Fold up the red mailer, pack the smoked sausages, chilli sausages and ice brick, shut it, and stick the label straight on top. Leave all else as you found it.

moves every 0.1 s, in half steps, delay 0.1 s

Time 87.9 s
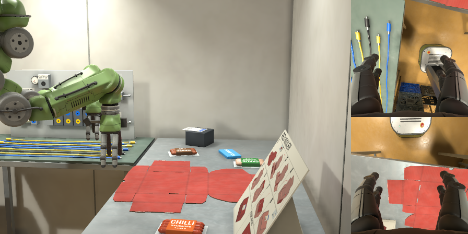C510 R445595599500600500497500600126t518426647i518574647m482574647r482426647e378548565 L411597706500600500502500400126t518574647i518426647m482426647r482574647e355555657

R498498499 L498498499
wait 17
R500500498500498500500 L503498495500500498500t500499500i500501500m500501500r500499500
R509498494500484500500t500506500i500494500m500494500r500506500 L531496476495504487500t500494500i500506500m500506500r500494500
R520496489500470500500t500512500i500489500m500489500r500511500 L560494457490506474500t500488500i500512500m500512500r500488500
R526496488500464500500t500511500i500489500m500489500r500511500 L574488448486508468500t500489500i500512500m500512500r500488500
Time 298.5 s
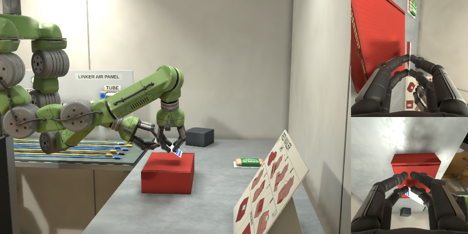C510 R496588612502594534400500508004t518490646i518509647m482509646r482490647e421556585 L482592639590544505544410496000t519506646i518495647m482493645r482505646e373599680

R523524595 L499550496500500510500
R516524587 L496542499501500512500
R513526579 L494536499501500512500
R509528572 L494520499500500508500
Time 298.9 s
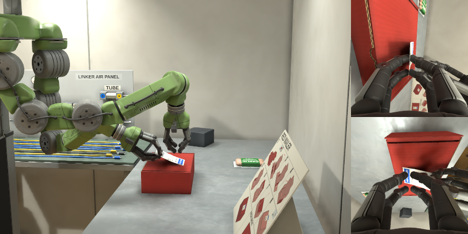C510 R500594632502594533400499508004t518490646i518509647m482509646r482490647e426558594 L482602638586550505551414496000t519506646i518495647m482493645r482505646e373600681

R507528562
R502518536
hold
R498498500
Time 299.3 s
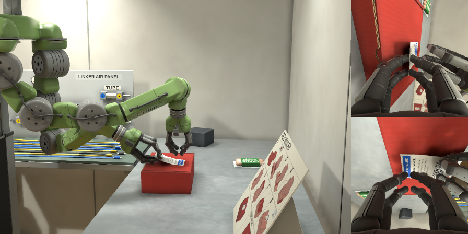C510 R501599642502594533400500508004t518490646i518509647m482509646r482490647e428559600 L481604638585553505553415496000t519506646i518495647m482493645r482505646e373600681

hold
hold
hold
L498500499
L497498497
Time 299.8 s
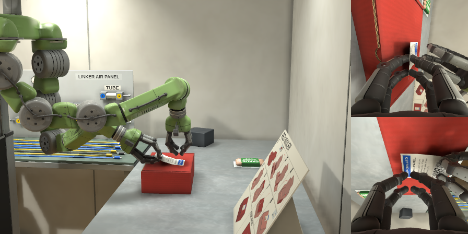C510 R501599642503594534400500508004t518490646i518509647m482509646r482490647e428559600 L481604638585553505553415496000t519506646i518495647m482493645r482505646e373600681

hold
hold
hold
R499514502
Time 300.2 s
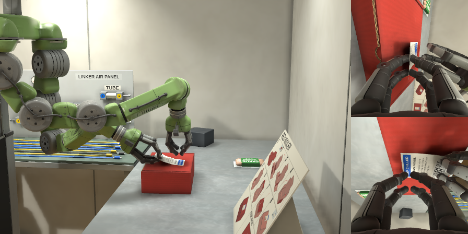C510 R501599642503594534400500508004t518490646i518509647m482509646r482490647e428559600 L481604638585553505553415496000t519506646i518495647m482493645r482505646e373600680

R499530506
R497534507
R497528505
R498520500
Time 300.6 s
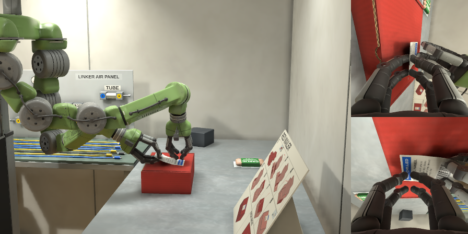C510 R502605644503594534400500508004t518490646i518509647m482509646r482490647e427562601 L481604638585553505553415496000t519506646i518495647m482493645r482505646e373600680

R498514499
R498516499
R498520499
Ri500501501
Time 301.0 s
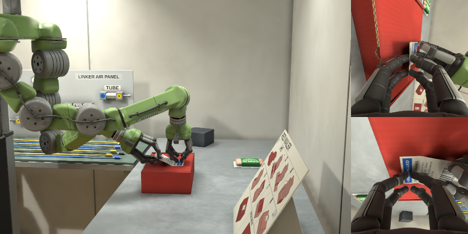C510 R502607644503594534400500508002t518492646i518509646m482509646r482490647e427562601 L481604638585553505553415496000t519506646i518495647m482493645r482505646e373600680

R496516499t500497502i500503502
Rt500496502i500504502
Rt500495503
Ri500505503 Lt500492497i500510496m500506498r500491496
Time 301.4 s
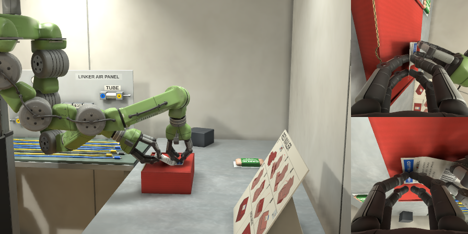C510 R502607644504594533400501508000t518493645i518508645m482509646r482490647e427562601 L481604638585553505553415496000t519506646i518495647m482493645r482505646e373600680

Lt500497499i500503499m500502499r500497499
Rt501494504i500506503 Lt500501500i500499500m500499500r500501500
Rt501493504 L500500500i500499500m500499500r500501500
Rt501492504i500507503 Lt500502500i500498500m500498500r500502500
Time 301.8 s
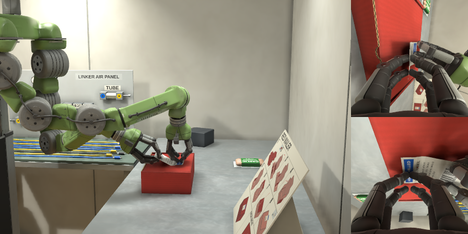C510 R502607644504594533400501508000t518493646i518508646m482509646r482490647e427562601 L481604638585553505553415496000t519507647i518494647m482492646r482506646e373600680

Rt501491503 Lt500503500i500497500m500498500r500502500
Ri500507503 Lt500506500i500492500m500494500r500507500
Rt501490503 Lt500507500i500489499m500493500r500508500
Ri500508503 Li500489499m500495501
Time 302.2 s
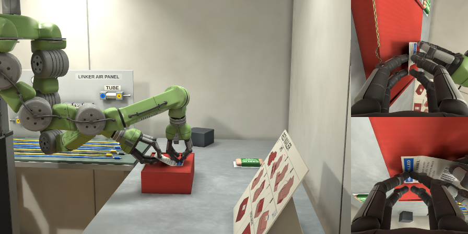C510 R502607644504594533400501508000t518493646i518508646m482509646r482490647e427562601 L481604638585553505553415496004t519511647i518491647m482489646r482509646e373600680

Rt501489504 Li500492499r500504500
Ri500509503 Li500496499
Rt501489504
Rt501488504i500510503 Li500501499
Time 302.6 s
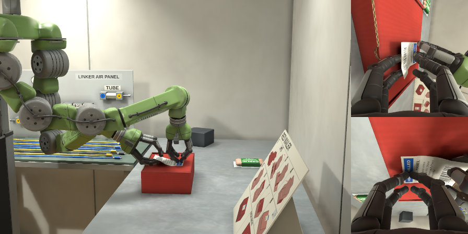C510 R502607644504594533400501508000t518492646i518508646m482509646r482490647e427562601 L481604638585553505553415496020t519516647i518479647m482484647r482515646e373600680

Ri500510504 Li500502499
Rt501487505 Li500503499
Li500503499
Rt500487505i500510504 Li500504499
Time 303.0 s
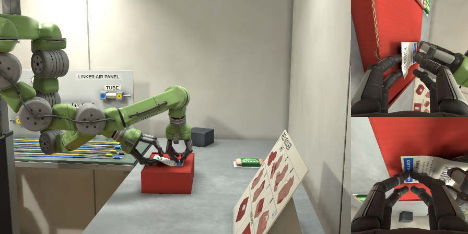C510 R502607644504594533400501508002t519492646i518509646m482509646r482490647e427562601 L481604638585552505553415496019t519516647i518481646m482484647r482516646e373600680

hold
Rt500487504 Li500503500
Li500503500
hold
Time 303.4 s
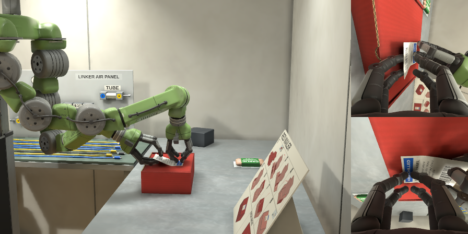C510 R502606644504594533400501508004t518491646i518510647m482509646r482490647e427562601 L481604638585553505553415496016t519516647i518483646m482484647r482516646e373600680

hold
L498500500
L492500502
L486498501
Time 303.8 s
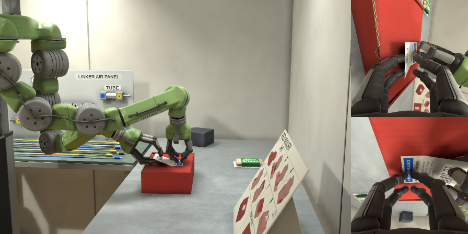C510 R502606644504594533400501508005t518489646i518510647m482509646r482490647e427562601 L481604638585553505553415496014t519516647i518485646m482484647r482516646e373600680

Rt501489504 L480498503i500501499
Rt501490504 L476498504
L474496504
Rt500493503i500504502 L472494503i500502498
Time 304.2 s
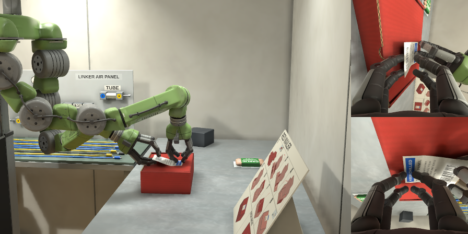C510 R502606644503594533400500508012t519487648i518515648m482509646r482490647e427562601 L478604638585552505553415496016t519516647i518483648m482484647r482516646e371600682

Rt500495502i500503501 L460494503i500499500
Ri500502501 L448488506501500504500
Rt500497501i500501501 L448466514501500514500
R496518499t500497501i500500501 L457444529501500522500
